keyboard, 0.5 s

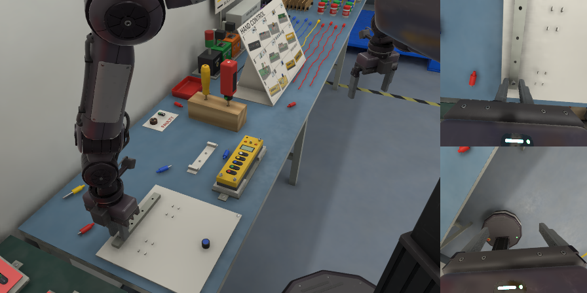R 445 558 956, 0 100 0, 94 0 33, 110. L -240 677 523, 0 100 0, 90 0 -43, 22. Base. Camera 1493, -1 63 78, 100 1 0

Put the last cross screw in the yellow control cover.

L> w1 x22
